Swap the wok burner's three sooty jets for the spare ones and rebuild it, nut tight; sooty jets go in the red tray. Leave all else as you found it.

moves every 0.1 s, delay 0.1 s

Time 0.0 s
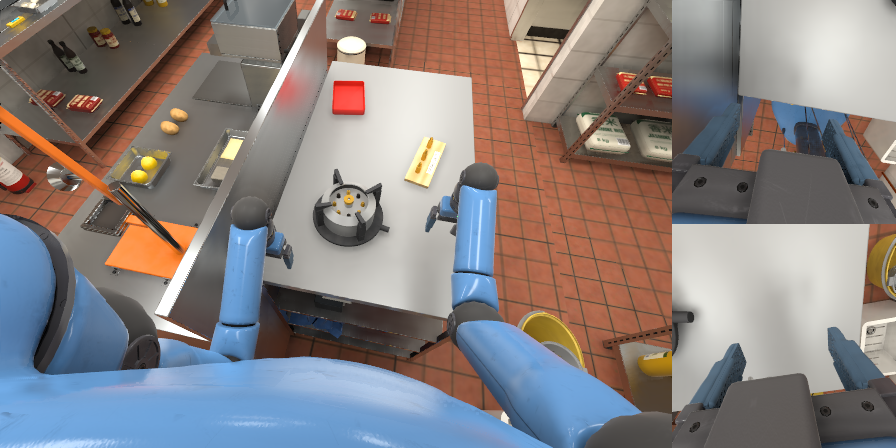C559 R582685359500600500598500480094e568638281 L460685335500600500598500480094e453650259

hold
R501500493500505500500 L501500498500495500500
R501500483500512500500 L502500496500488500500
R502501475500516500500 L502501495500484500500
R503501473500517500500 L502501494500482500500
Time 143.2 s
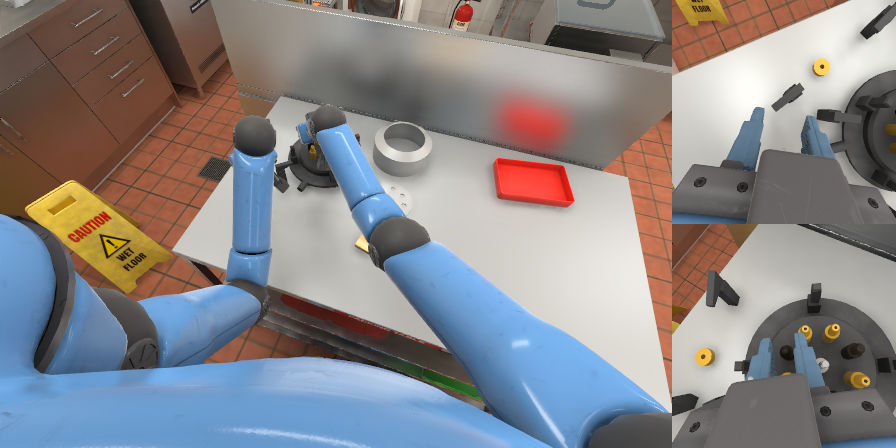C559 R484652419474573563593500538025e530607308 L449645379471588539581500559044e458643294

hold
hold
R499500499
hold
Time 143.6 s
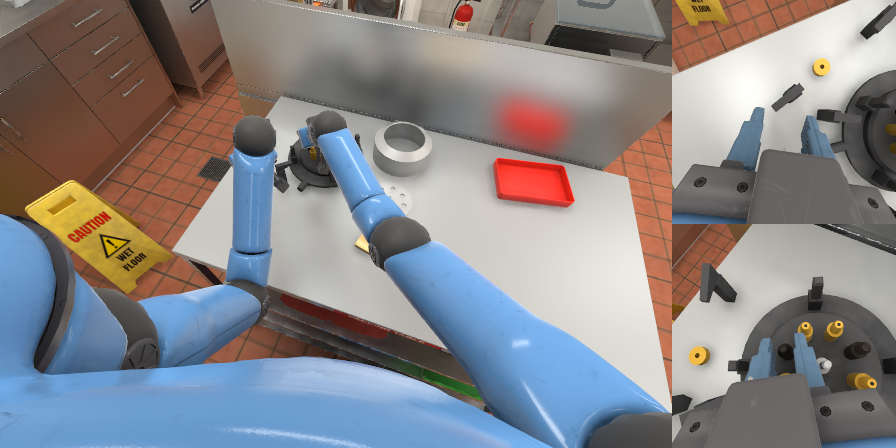C559 R483654419474573563592500538025e530607308 L449645379471588539581500559044e458643294

R500500499500500500476 L500499500500500500480
hold
hold
R500499500
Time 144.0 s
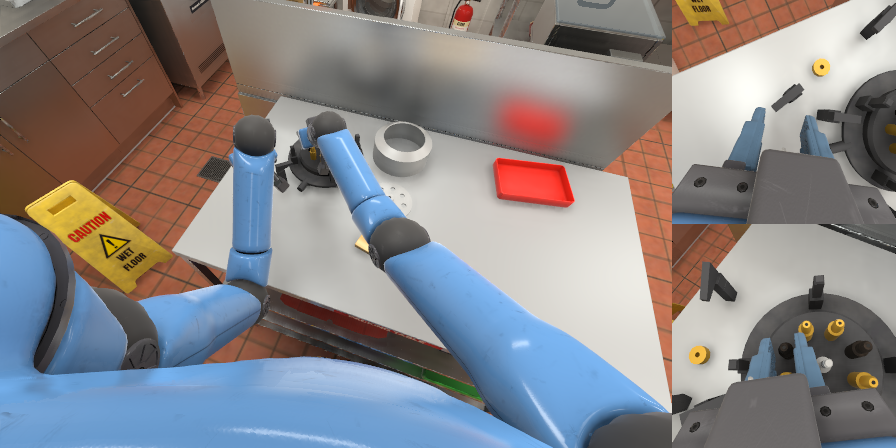C559 R484654419474573563592500538012e530608308 L449645379471588538581500559027e458642294

hold
hold
R500494500 L507501497500504500500
R500484500 L519501492500510500500
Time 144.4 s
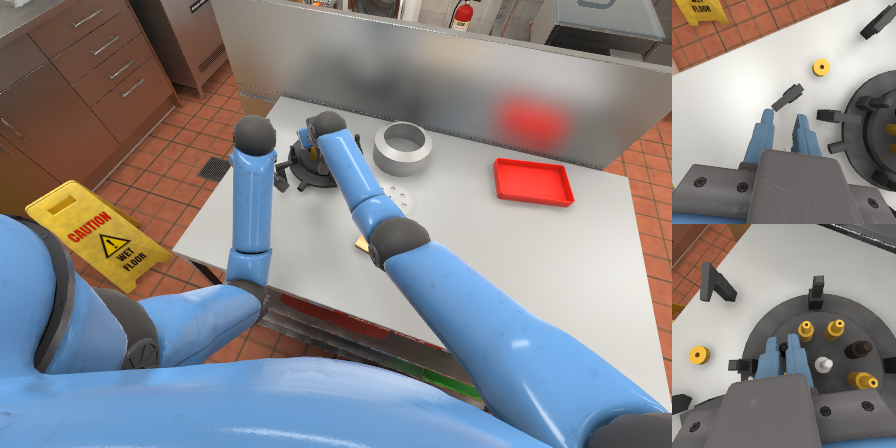C559 R484653419474573563592500538011e530608308 L451645379472588539582500557024e458643293

R500473500500502500500 L528501488500514500500
R501463500500504500500 L533502485500517500500
R505459499500505500500 L536502485500518499500
R512460498500506500500 L536502485500518499500
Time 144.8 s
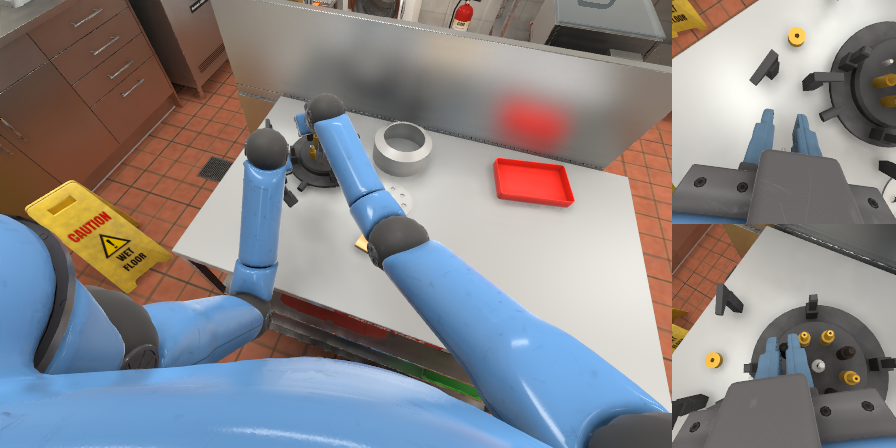C559 R484638419477573565594500534011e529607308 L465646373483588545593500535024e460645287

R524467497500507500500 L536501485500518500500
R538478495500507500500 L536501485500518500500
R549489493500507500500 L536502485500518500500
R555495493500508500500 L537502484500518500500
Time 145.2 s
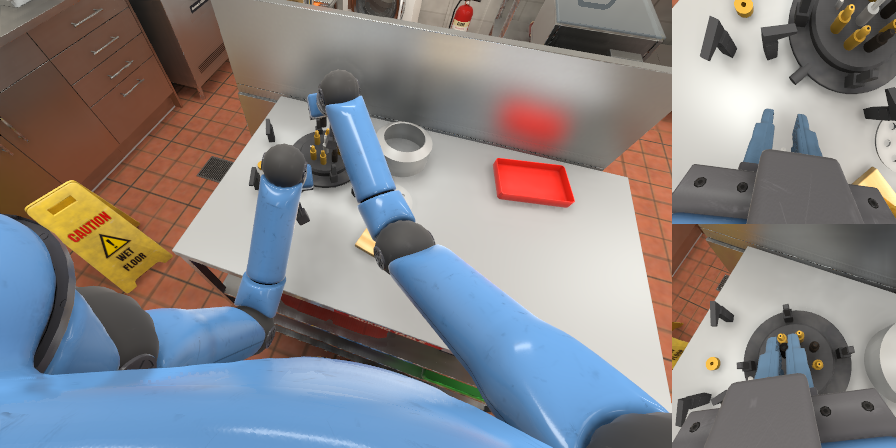C559 R500628417484573567597500523011e535612307 L481647367496588548600500508024e462647281

R556500492500508499500 L537502484500518500500
R555505492500508499500 L536502484499519499500
R554507492500508500500 L535501484499519499500
R555508492500508500500 L535501484500518500500
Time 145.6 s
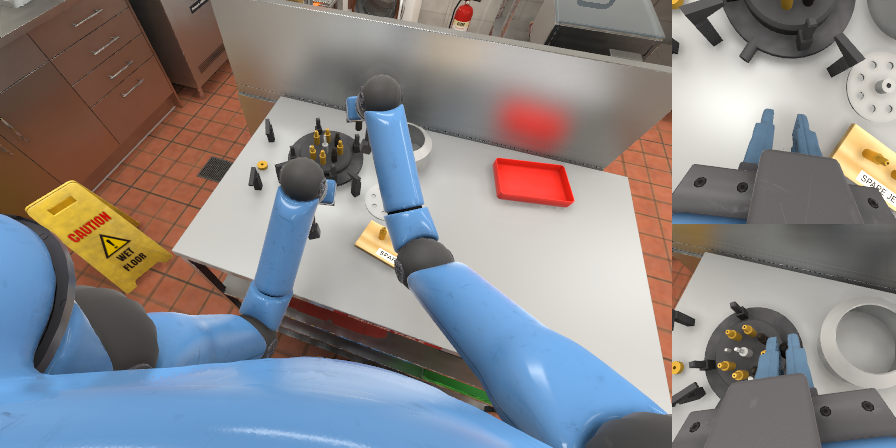C559 R524629414492573568599500511011e545620303 L497647360510588547598500480024e463647278

R555508492500508500500 L536502484500518500500
R555508492500508500500 L536502483500518500500
R555508491500508500500 L536502484500518500500
R555508491500508500500 L536502484500518499500
